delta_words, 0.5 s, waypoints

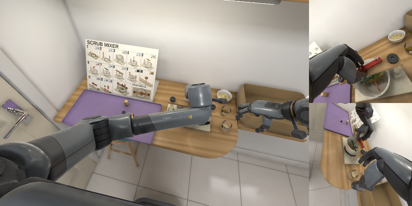R 373 522 299, 0 100 0, -65 0 76, 62, tips 16 7 124, 27 86 125, 6 86 124, -13 40 67. L 182 563 438, 6 100 7, -4 7 -100, 26, tips 17 -25 123, 25 -68 124, 6 -68 124, -14 -42 57. Base. Head 11 53. Camera 715, 0 80 61, 100 0 0

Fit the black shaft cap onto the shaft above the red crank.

R right 0 close 1t500501500i500500500m500500500r500500500 L left 24 up 34 away 2 cw 4 close 1t500500500i500500500r500502510 B500500500 E499500
